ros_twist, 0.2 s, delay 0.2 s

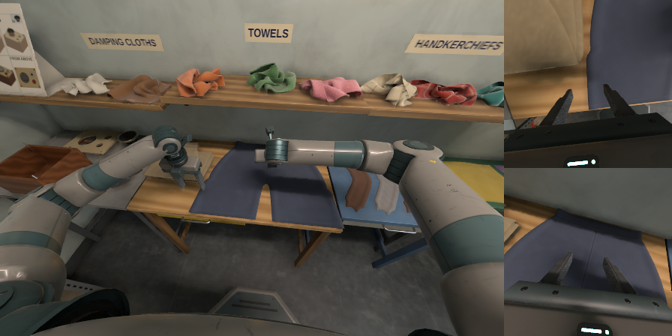R 686 -9 890, 64 8 -77, 13 -99 0, 76. L 526 297 862, 9 0 -100, 0 -100 0, 76. Base. Camera 134 9 1434, 67 7 -74, 10 -100 0

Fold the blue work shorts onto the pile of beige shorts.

right_twist: {linear: {x: 0.128, y: 0.126, z: -0.055}, angular: {x: 0.00, y: -0.13, z: 0.11}}
right_gripper: {position: 0.068}
left_twist: {linear: {x: -0.051, y: -0.008, z: -0.021}, angular: {x: -0.02, y: -0.06, z: -0.01}}
left_gripper: {position: 0.068}
cmd_vel: {linear: {x: 0.000, y: 0.000}, angular: {z: 0.00}}
